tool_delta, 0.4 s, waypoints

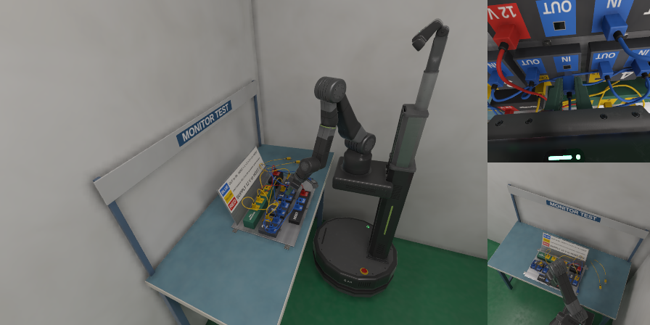R 142 840 999, -44 87 22, -45 0 -89, 17. Base. Camera 920, -7 52 85, 99 13 0

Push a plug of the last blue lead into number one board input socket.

R501500505500500500483 B500500500
